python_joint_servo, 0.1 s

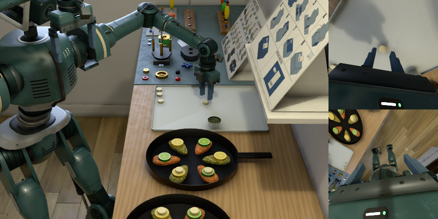R joints 159 15 -117 76 -27 105 -126, 346 -67 475, 0 0 -100, 0 -100 0, 110. L joints 40 97 -55 93 95 -74 73, 335 575 47, 1 0 -100, 97 -23 1, 39. Torso joints 392. Base. Camera 1304 -783 1014, -56 63 -53, 75 66 -1
right.servo_j([2.767, 0.257, -2.037, 1.326, -0.466, 1.837, -2.206])
right.gripper.move(0.110)
left.servo_j([0.700, 1.695, -0.964, 1.615, 1.662, -1.298, 1.278])
left.gripper.move(0.039)
torso.move(0.392)
base.move(0.000, 0.000, 0.000)

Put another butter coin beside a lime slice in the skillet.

left.servo_j([0.696, 1.692, -0.968, 1.612, 1.659, -1.290, 1.279])
